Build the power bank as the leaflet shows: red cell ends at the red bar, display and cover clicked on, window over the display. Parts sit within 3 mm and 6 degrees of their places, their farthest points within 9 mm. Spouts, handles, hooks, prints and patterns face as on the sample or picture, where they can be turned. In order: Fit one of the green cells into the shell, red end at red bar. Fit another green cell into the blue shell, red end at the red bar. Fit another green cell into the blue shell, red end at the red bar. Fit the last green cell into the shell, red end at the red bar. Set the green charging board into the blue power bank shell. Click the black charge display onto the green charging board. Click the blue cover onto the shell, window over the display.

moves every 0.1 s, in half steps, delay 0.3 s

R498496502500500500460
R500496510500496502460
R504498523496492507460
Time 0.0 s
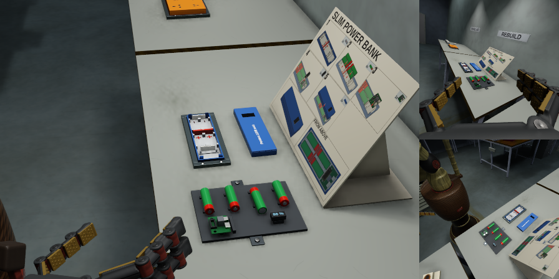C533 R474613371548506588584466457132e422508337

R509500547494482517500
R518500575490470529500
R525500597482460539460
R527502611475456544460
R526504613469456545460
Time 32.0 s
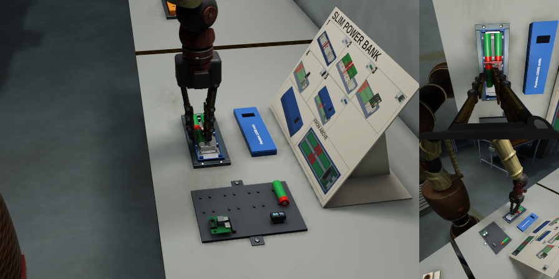C533 R491661504500600500599500517023e439512457

hold
hold
hold
hold
R498498498
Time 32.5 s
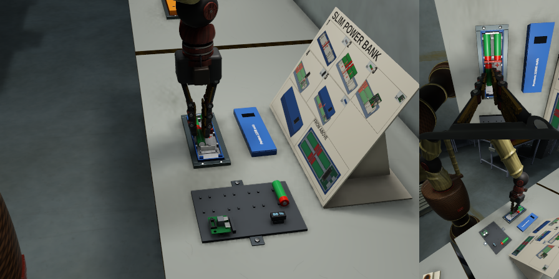C533 R491660504500600500599500517009e438511457

R498506498
R496514497
R495522495
R493530493
R492532490
R490536490
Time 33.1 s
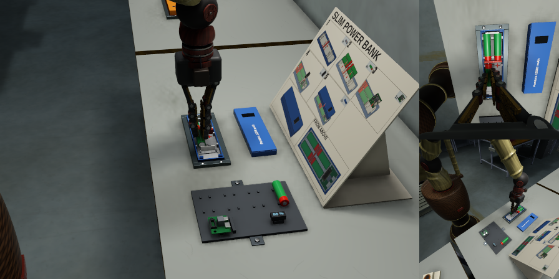C533 R491661504500600500599500517008e438512457

R490538488
hold
hold
R493512493499500504506
R496490497
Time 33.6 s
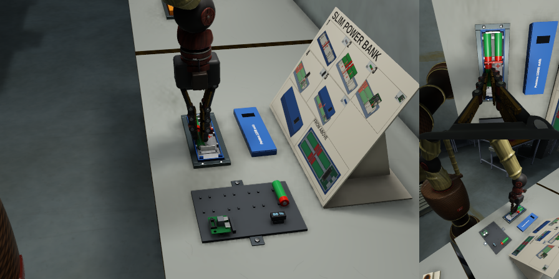C533 R491662504502600501598498517008e439513458

R498474498
R499460496
R504450482
R516452471500500498520
R537468450
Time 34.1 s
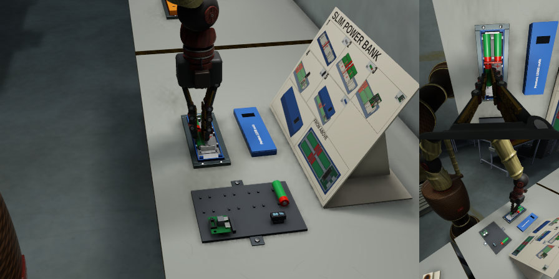C533 R492661504500600500599500517014e439512457

R555488431
R570498414
R579498402500502500500
R582496396
R582496396
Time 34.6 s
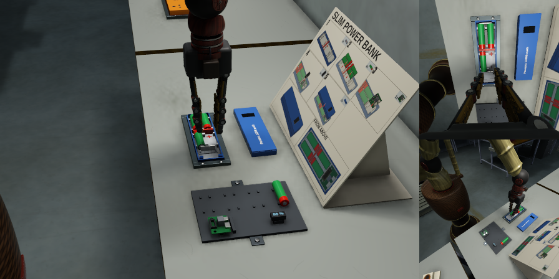C533 R498653495501600500599499517032e439507450

R576498405
R566502413
R558510426
R550516435
R539518451
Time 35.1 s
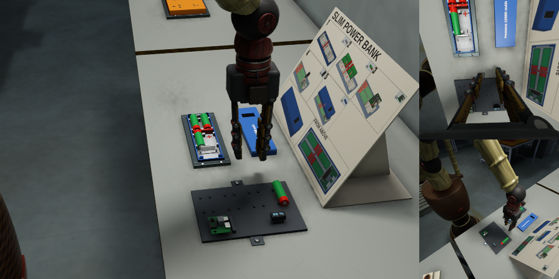C533 R519653470500600501599500516034e450509437

R525514466
R511506484
hold
R498496498
hold
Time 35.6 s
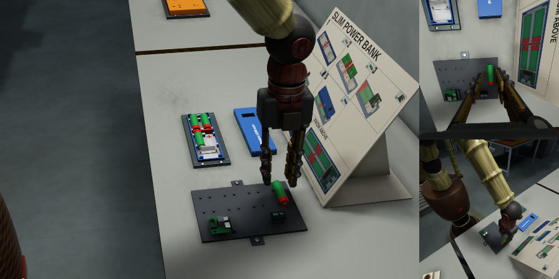C533 R530657456500600501599500516034e458514430

Re516504509
R498502498498500500500
R500510498
R498520498
R499522496500498500478
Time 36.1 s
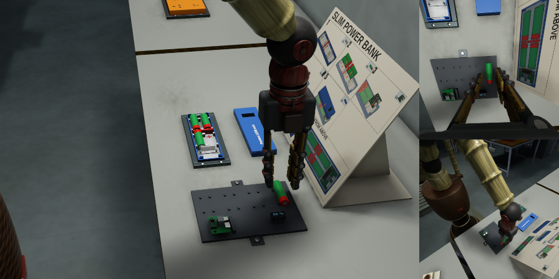C533 R531658455500600500599500516034e458514430

R499520496
R498514498
hold
hold
hold
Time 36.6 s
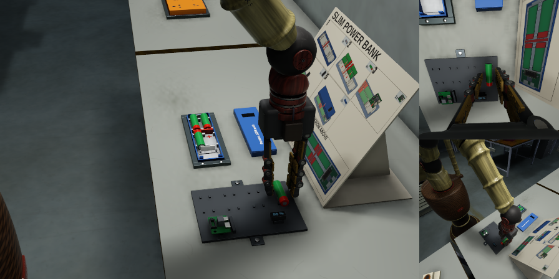C533 R531662455500600499599500517034e460517431

hold
hold
R500496498500500500492
hold
hold
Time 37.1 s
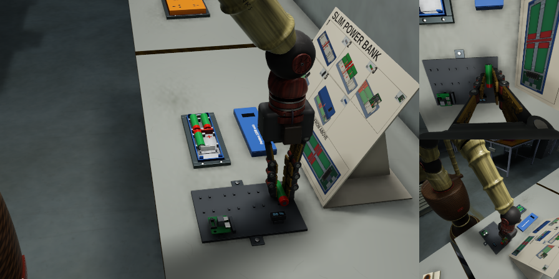C533 R531664455500600499598500517018e461517431

R498496498
R498494498
R498480498
R496466499
R490450508
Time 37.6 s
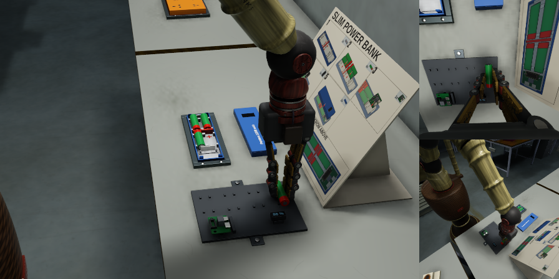C533 R531664455500600499598500517017e461518431

R482448519500498500500
R478458528500484500500
R475476534500466502500
R475490534502440502500
R475494532502418502500
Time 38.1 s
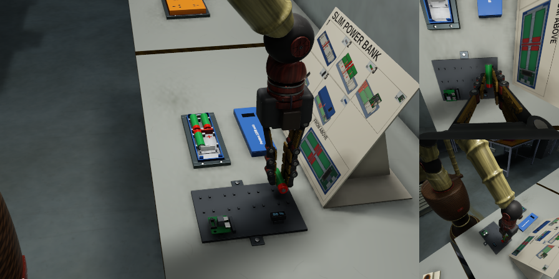C533 R530656457501600499598499518017e457512431

R473498531502406500500
R475496532502404500500
R475496532502404502500
R475494532502402502500
R475496532500402502500
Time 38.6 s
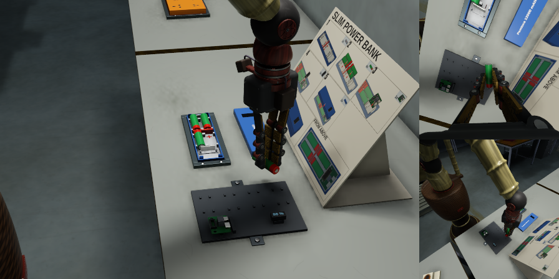C533 R524653466499600500574500567017e453510435

R475496532500402502500
R475496534500404502500
R475496532500404502500
R475496532498402502500
R475496532498402502500
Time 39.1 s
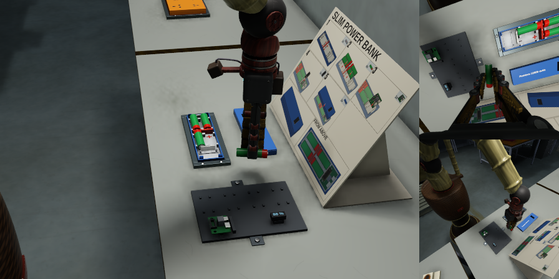C533 R518653475497600499497500600017e451510440

R475496534498404502500
R475496532498404502500
R475496532498402502500
R475496532498404500500
R473498535498414500500
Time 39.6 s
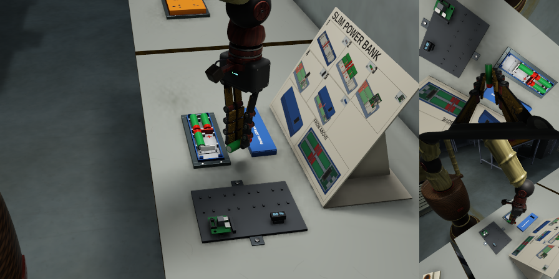C533 R512653483496600496428500570017e448511446

R467500540498430500500
R461508553500458500500
R455516562
R461520553
R473516535500500500500
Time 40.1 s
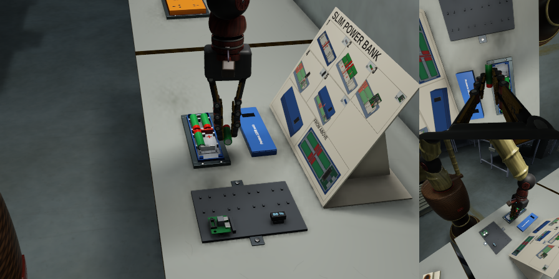C533 R506653492500600492400500496017e443511452

R487508516
Re510502512
hold
hold
hold
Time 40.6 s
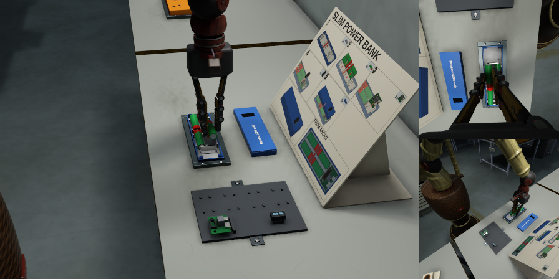C533 R498658505501600492401500483017e440514459

hold
hold
R498502498
R498510498500498500500
R498512498
R498508500502498498500
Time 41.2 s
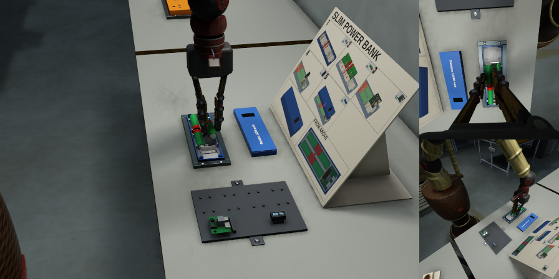C533 R498658505501600492401500483017e440514460

R498502500504500499500
R496500499508500502500
R498498500512500502500
R499500496512500502500
R499500496508500502500
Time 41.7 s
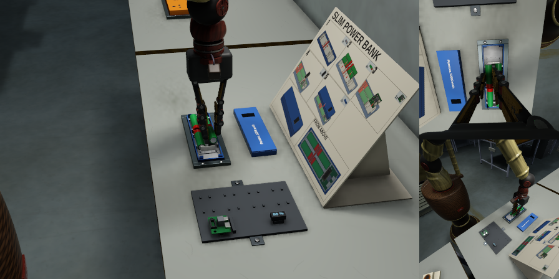C533 R498661505502600493402500482017e441515460

R499502496504500501500
R499502496
R499502494500500500510
R499498496500500500505
R499496496
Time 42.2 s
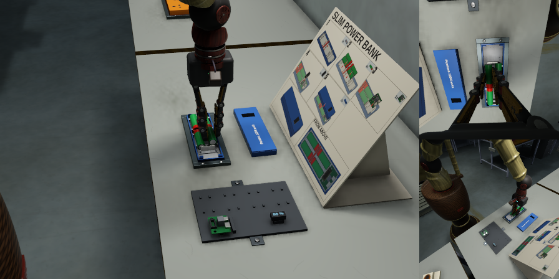C533 R497662505500600500402500482017e442514458

hold
hold
R498496498
hold
hold
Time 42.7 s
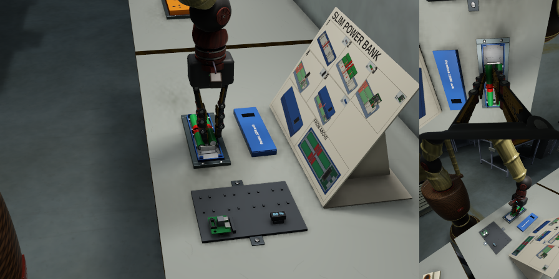C533 R498662505500600501402500483022e442514458

hold
R498486498
R496476497500500500487
R498478498
R498488498
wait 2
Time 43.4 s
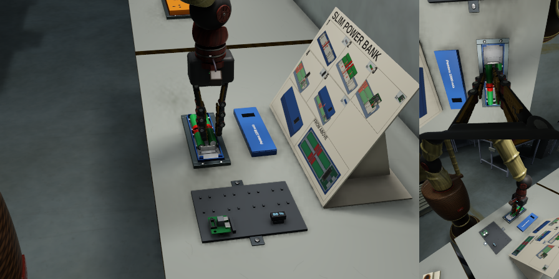C533 R498661505500600501402500483022e442513457

hold
hold
hold
R498498498
R498506498
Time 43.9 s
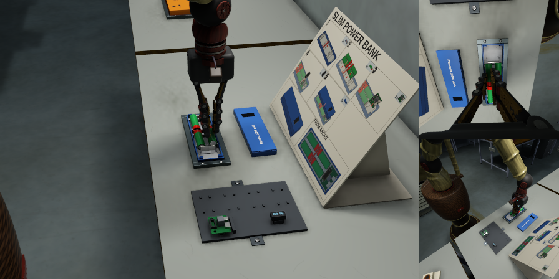C533 R498660505500600501402500483007e441513457

R498516498
R495522495
R493526493
R490530490498500500500
R488534489
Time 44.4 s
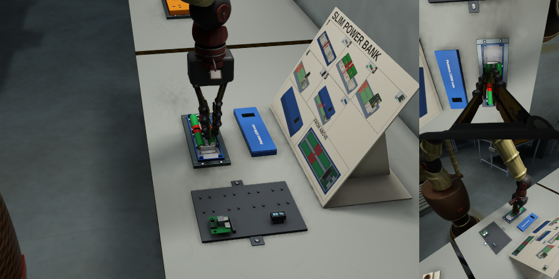C533 R498661505500600501402500483008e442514457

R488536489
hold
hold
R493512493499500504506
R497488495
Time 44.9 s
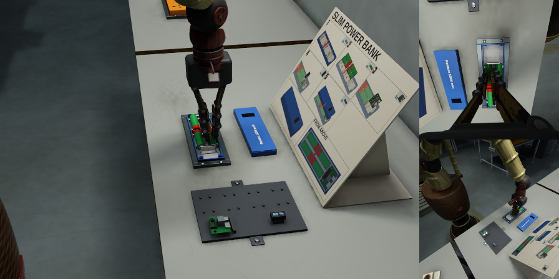C533 R497663505502600501402502482008e442515458

R498470498
R497454493
R496448477
R499456455500500500516
R503474423500500500500
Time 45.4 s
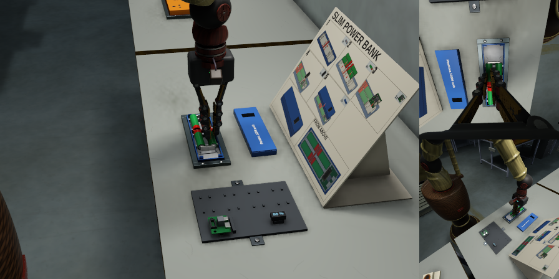C533 R498660505500600500402500482008e442514457

R507490395
R508498371
R510498359500500498500
R509496353
R507498353498502498500
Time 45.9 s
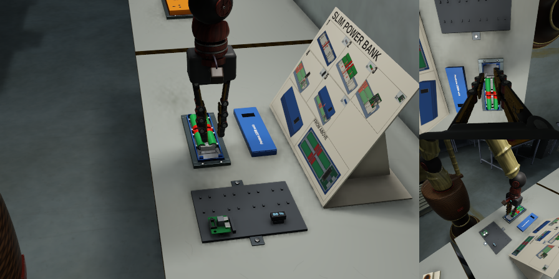C533 R498653488500600501402500482025e440505448

R507498363
R507502373
R508506387
R506512401
R503516425
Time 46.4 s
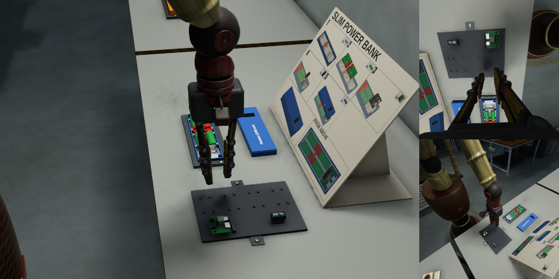C533 R500653452501600502401502483025e441498429

R502514447
R501508474
hold
hold
hold
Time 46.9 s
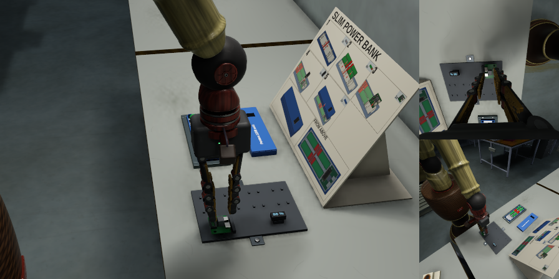C533 R502657433501600502401501483025e444498418

hold
hold
R498504498498500502496
R496512499497498504500
R496516499
R498514500
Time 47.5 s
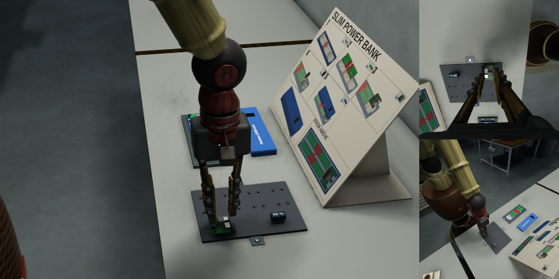C533 R502657433501600501401502483025e444499418

R498508498
R496504497500500500488
hold
hold
hold
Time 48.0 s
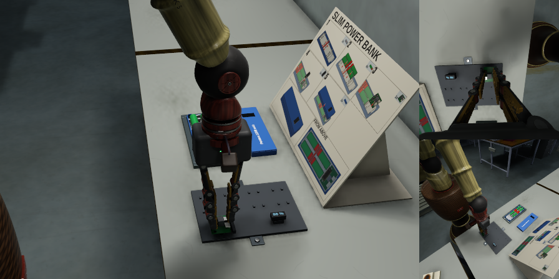C533 R501661433500600500402500482021e447501419

R498482498
R500468502502500500496
R499458516
R494460531500506500500
R494472550500530500500
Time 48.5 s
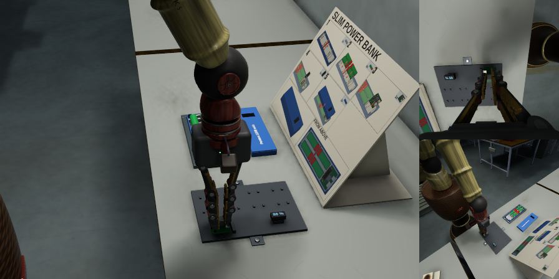C533 R501660433499600499402499482011e446501419

R493486564500558500500
R493496576502578500500
R491498584502586500500
R491498586502592500500
R491496586502592500500
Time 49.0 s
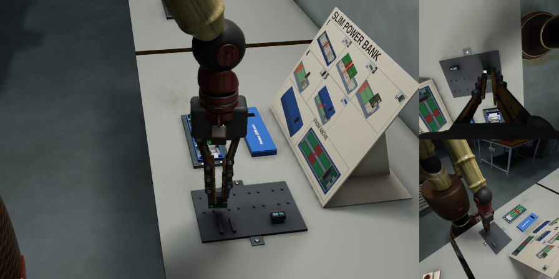C533 R500653442500600499400500503011e442497423

R491496584504592501500
R491496584504592501500
R491496584504592501500
R492498582502586500500
R492508580502556500500
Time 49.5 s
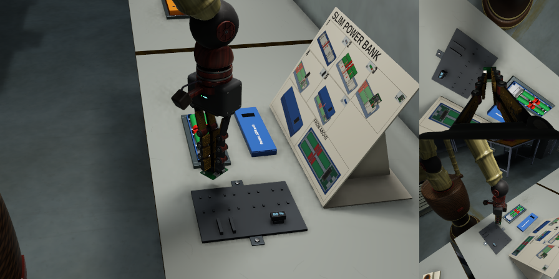C533 R499653464500600499431501573011e440500435

R491520574502524500500
R493526556
R495522534
R497510514
hold
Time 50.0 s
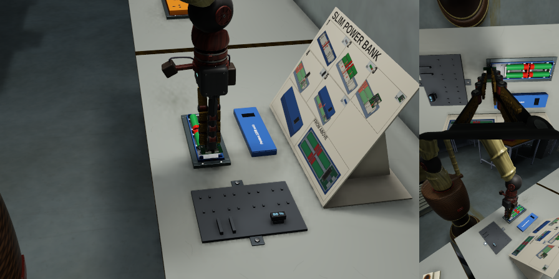C533 R497656486499600499482501598011e440506446

hold
hold
R498500498
R496504497
R496510497
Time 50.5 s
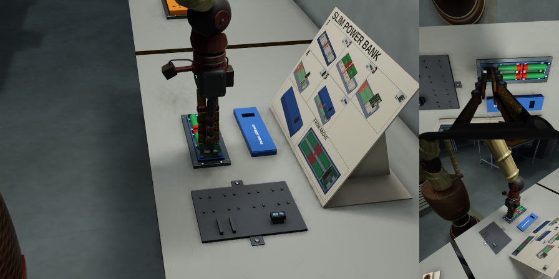C533 R497659490499600500482500598011e441509449

R496512497
R496512497
R498508498
R498506498
R498504498
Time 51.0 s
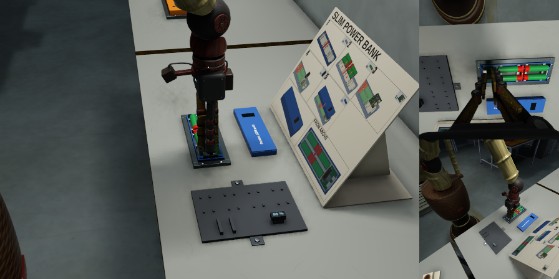C533 R496661490499600500482500598011e442510450

hold
R498500498
hold
hold
R498496498
hold
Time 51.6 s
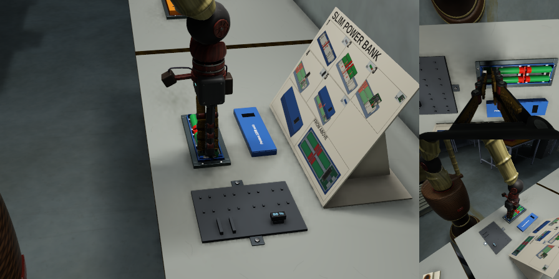C533 R496663490499600499482500598011e443511451

hold
hold
R498496498500500500510
R498496498500500500505
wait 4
R498492498
R498478498
R502462492
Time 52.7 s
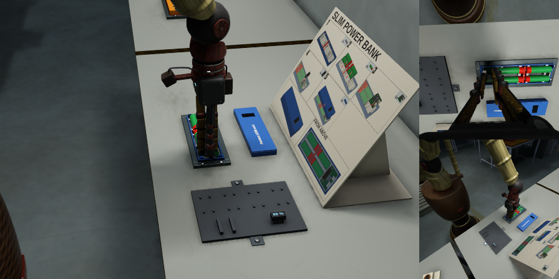C533 R496663490499600499482500598016e442511451

R508448481
R517450467502508500524
R526466450501532506500
R535486438499558514500
R543496427502582519500
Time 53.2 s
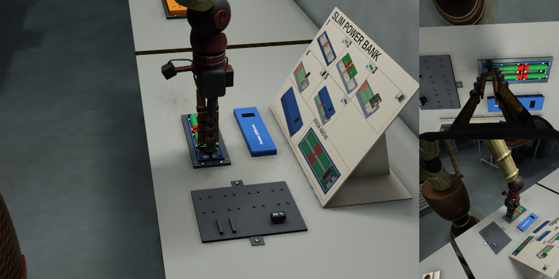C533 R497657489499600499482500598016e441507448

R546498422506594522500
R545496417510600520500
R545496419513600519500
R545494419515598515500
R547496420518596514500
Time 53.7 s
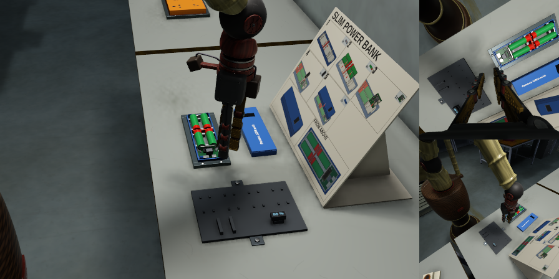C533 R505653476490599503527500596025e448507437

R546498422518592510500
R546502422515574505500
R549508420508540502500
R544514423
R535516440
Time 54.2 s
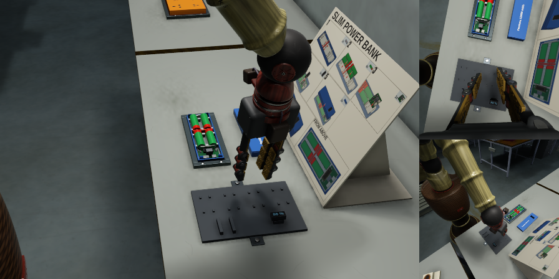C533 R518653454489595529594500533040e455508418

R520514461
R507504483498500498500
hold
hold
hold
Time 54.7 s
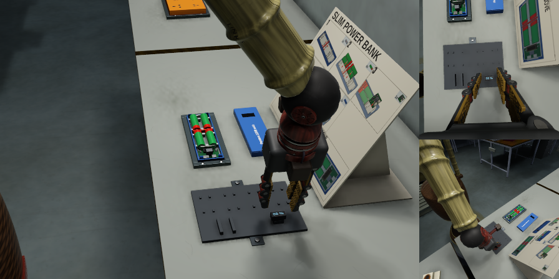C533 R528657437494594534599501516040e461513408

hold
R500498500
R500498502
hold
hold
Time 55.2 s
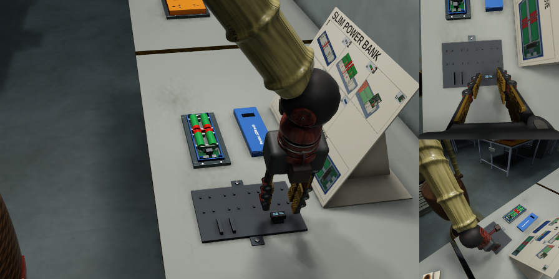C533 R528657437495594534599500516040e461512408

hold
R496504501500498500496
R493514503
R493520503500498500500
R496518499
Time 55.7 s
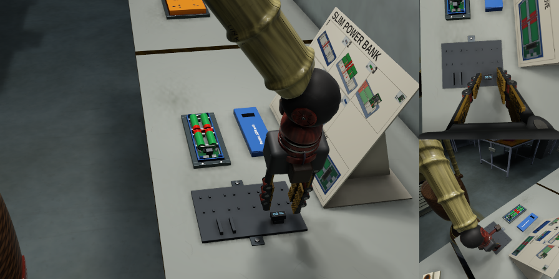C533 R528657437495594534599500516040e461513408

R498510498500500500485
R498504498500500500500
hold
hold
R498484500500500500491
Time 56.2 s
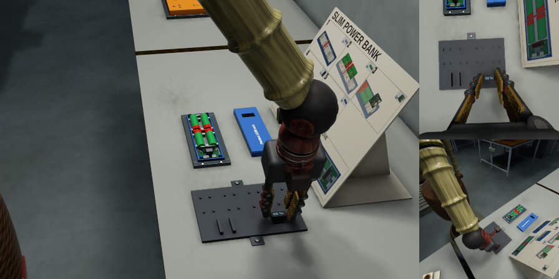C533 R528662438494594534599500517029e463515409

R495470503
R491456513
R480454527
R470466549
R458484569500500500504
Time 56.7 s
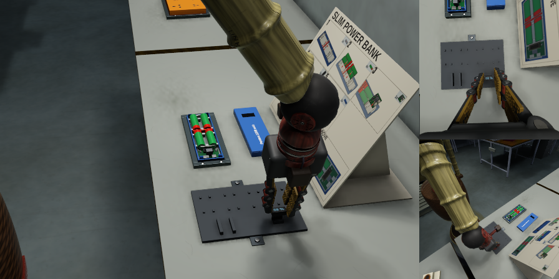C533 R528658438494594534599500517026e462514409

R445498591
R438498606502500500500
R432496615
R432494615
R430496612
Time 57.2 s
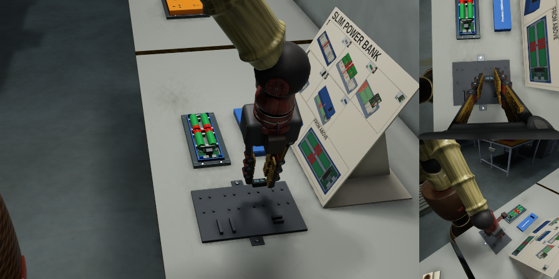C533 R520653452494594533599500517026e455508416

R436498607
R442506594
R454516576
R469522551
R482522527
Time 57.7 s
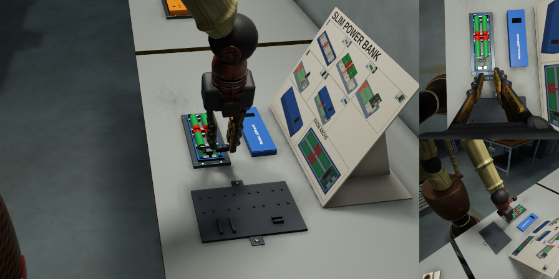C533 R502654484494594533599500517026e446505432

R492512509
hold
hold
R498496498
hold
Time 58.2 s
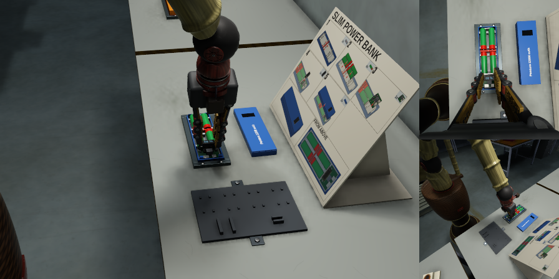C533 R496659494494594533599500517026e445508440

R498498500
R498502500
R498504500
R498508500
R498508500
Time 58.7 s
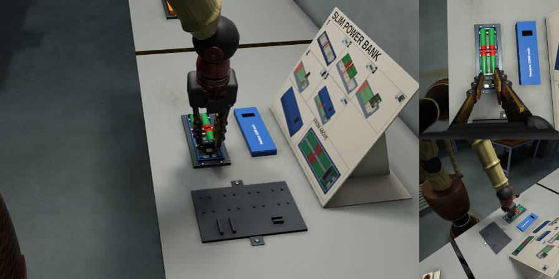C533 R496659494494594534599500517026e445508440

R498508498
R498502498
hold
hold
hold
